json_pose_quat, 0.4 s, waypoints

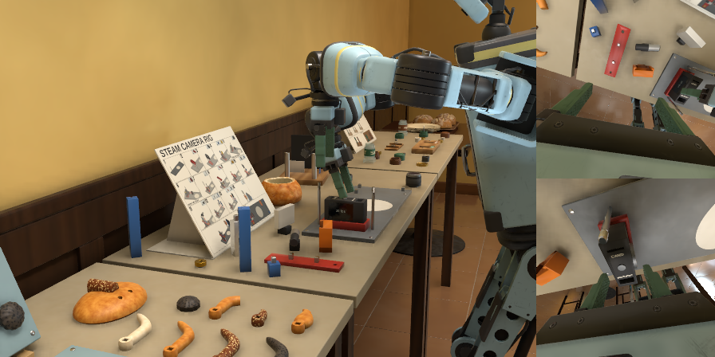R 405 69 964, -34 5 -94, -14 -99 -1, 60. L 421 306 1103, 0 0 -100, 0 -100 0, 110. Base. Camera 170 1707 1376, 26 -94 -22, -96 -26 -2
{"right": {"position": [0.405, 0.069, 0.964], "rotation": [0.014, -0.983, 0.067, 0.172], "gripper": 0.060}, "left": {"position": [0.421, 0.306, 1.103], "rotation": [0.002, 1.000, 0.000, -0.002], "gripper": 0.110}, "base": [0.000, 0.000, 0.000]}

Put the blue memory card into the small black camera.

{"right": {"position": [0.406, 0.009, 0.986], "rotation": [0.015, -0.983, 0.067, 0.173]}, "left": {"position": [0.420, 0.306, 1.103], "rotation": [0.001, 1.000, 0.001, 0.000]}}
